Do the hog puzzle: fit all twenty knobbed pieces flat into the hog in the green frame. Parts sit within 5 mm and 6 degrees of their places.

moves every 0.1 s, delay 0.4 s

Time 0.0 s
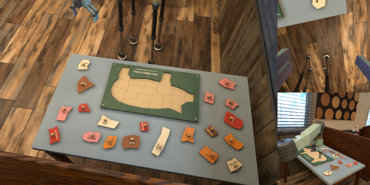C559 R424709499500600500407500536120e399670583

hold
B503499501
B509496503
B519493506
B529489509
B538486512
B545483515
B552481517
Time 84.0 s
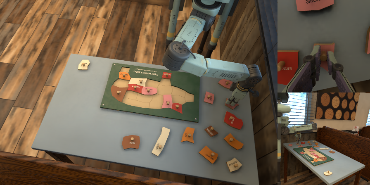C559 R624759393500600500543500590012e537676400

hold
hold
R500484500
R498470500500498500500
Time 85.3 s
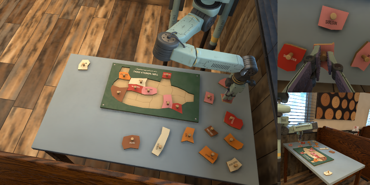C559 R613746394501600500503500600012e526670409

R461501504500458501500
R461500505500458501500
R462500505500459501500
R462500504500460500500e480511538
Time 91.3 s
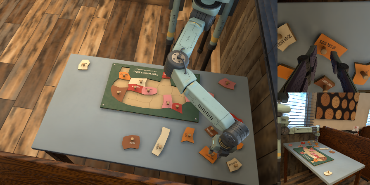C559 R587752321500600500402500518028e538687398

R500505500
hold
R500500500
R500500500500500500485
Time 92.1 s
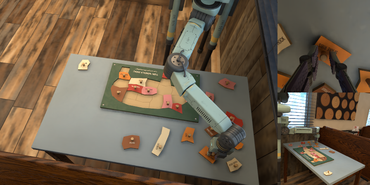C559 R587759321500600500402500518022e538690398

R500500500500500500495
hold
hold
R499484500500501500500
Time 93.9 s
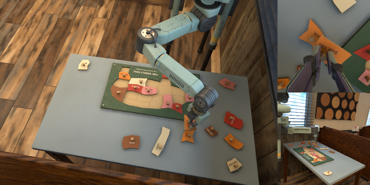C559 R559746361500600499465501594012e502679435

R461500556501542499500
R460500556501543499500
R461501556501542500500
R463501553501540500500e509497569
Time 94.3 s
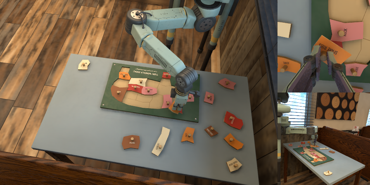C559 R543746384500600499525501597012e492676464

R466500548501537500500e513498562
R473500538501529500500
R480502528501521500500
R488507517501513500500
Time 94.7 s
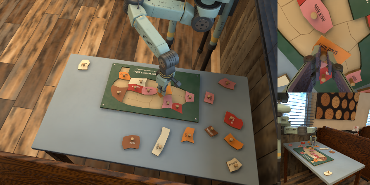C559 R527746408500600499576501565012e493674495

R494512508500506500500
R498518502
R500520500
R500514500
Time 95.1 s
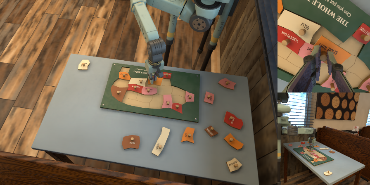C559 R516746422500600500595500531012e498673511

R500505500
hold
hold
R500501500
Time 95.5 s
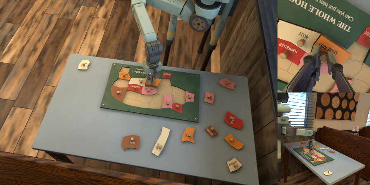C559 R516754424500600500596500528012e497677511

R500503500
R500505500
R500506500
R498506501
R497504501500501500500
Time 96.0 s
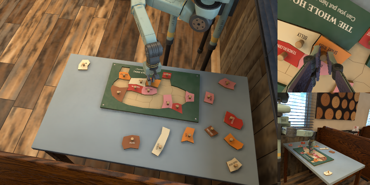C559 R516754424500600500596500528012e497677511

R497503501
hold
hold
R500500500
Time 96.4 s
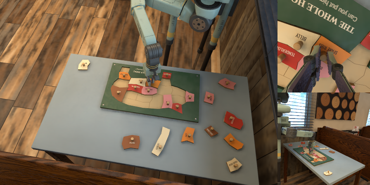C559 R515757424500600500596500528012e497678511

hold
R500500500500500500510
R500500500500500500509
hold
hold
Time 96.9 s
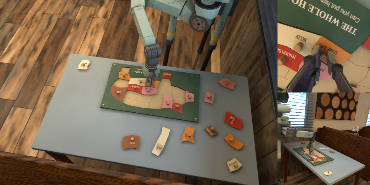C559 R514757424500600500596500528012e497678511

hold
hold
hold
hold
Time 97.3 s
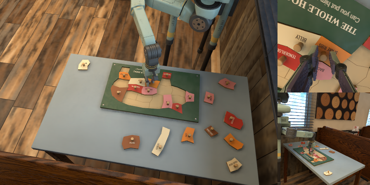C559 R514757424500600500596500528022e497678511

R501487500500500500507
R503475498
R510476491500502500500
R520486482501504500500
R532494472501507500500
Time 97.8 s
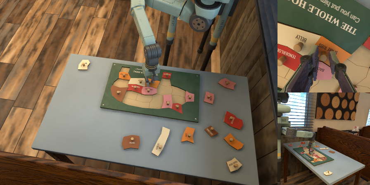C559 R515756424500600500596500528021e498677512

R540497466500509500500
R547498461500510500500
R550500457500511500500
R551501456499511500500e499501426
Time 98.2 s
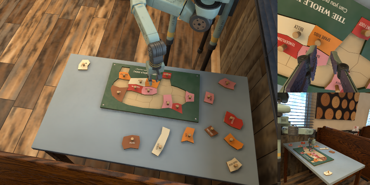C559 R520749419500600500597500524028e497673507

R553500455499511499500
R551500456499511499500
R552500455499511500500
R552500455499511500500
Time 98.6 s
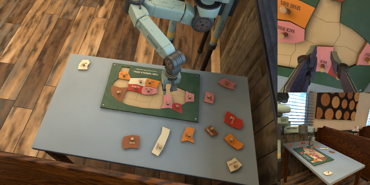C559 R543748399499600500600501507028e492671472

R552499456500511500500
R552499455500512500500
R551500456499511500500
R551500456498511499500
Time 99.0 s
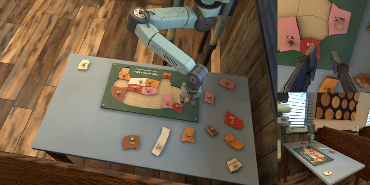C559 R565748381500600500600500491028e500671441

R550500456499511499500
R549501457499511500500
R545503460499510500500
R538504466499508500500
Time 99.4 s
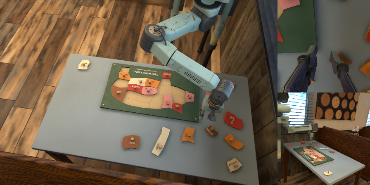C559 R587748362500600501597501474028e517672416

R530506473499506500500
R519507482498505500500
R511507488
R504504494499501499500
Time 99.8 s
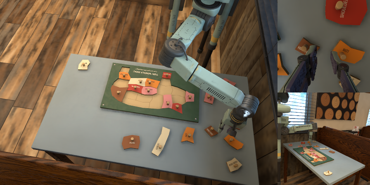C559 R607749345500600501592501461028e537675400

hold
hold
hold
hold
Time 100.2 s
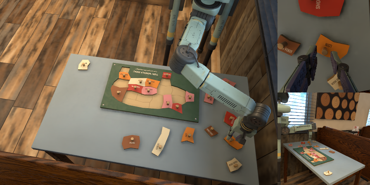C559 R613752340500600500590500456028e544677396

hold
R499500499
hold
R499500500
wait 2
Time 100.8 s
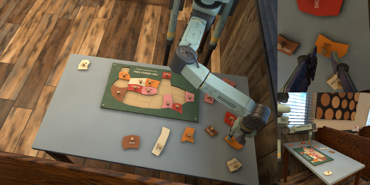C559 R613752339500600500590500456028e544677396

R500507500
R500515500
R500518500
R500514499500500500495
R500508500
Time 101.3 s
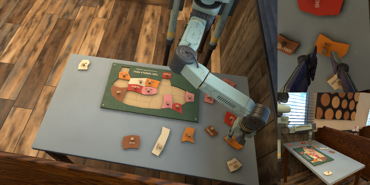C559 R613752339500600500590500456028e544678396

R501504500
hold
hold
R500500500500500500485
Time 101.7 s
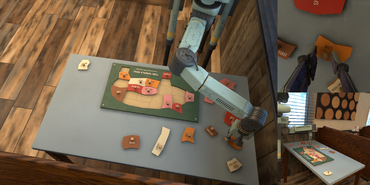C559 R613758339500600500590500456027e544681396

hold
hold
hold
hold
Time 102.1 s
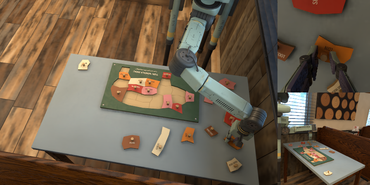C559 R613759339500600500590500456023e544681396

R500500500500500500495
hold
hold
R499484501
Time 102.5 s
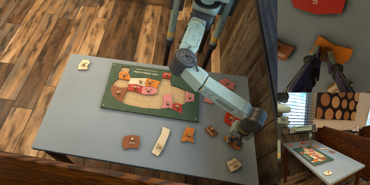C559 R613759339500600500590500456012e544681396

R496470502
R487467506500498500500
R477478512500496500500e476490514
R464487519500494500500
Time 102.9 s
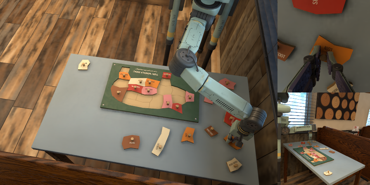C559 R613759339500600500590500456012e544680396

R453493525501492500500
R445497529501491500500
R442499531501490500500
R440500532501490500500
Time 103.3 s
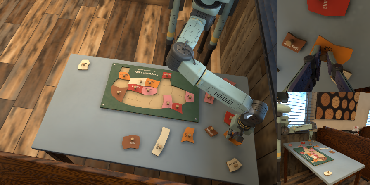C559 R606747343500600499592500460012e534674402

R438501533501490500500
R439501533501490500500
R439500532501489501500
R439500532501489501500
